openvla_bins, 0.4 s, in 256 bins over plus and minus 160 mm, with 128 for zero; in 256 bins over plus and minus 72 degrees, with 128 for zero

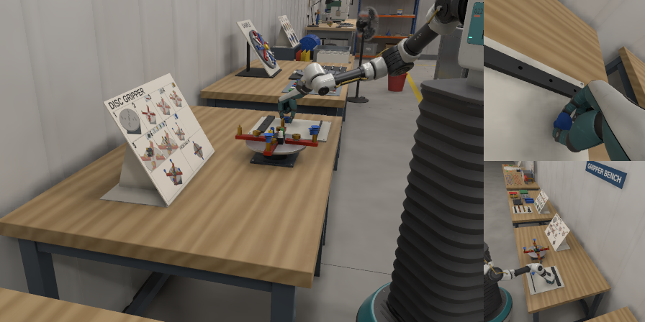R 186 -174 1783, -2 93 37, -85 -21 49, 6, tips 15 30 125, 16 59 126, 7 43 74, -10 40 66, -21 39 59. Base. Camera 1327, 1 -93 -36

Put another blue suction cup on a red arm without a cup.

128 123 126 128 128 128 0 128 135 126 129 122 126 128 128 125 128 128 124 129 128 126 128 128 128
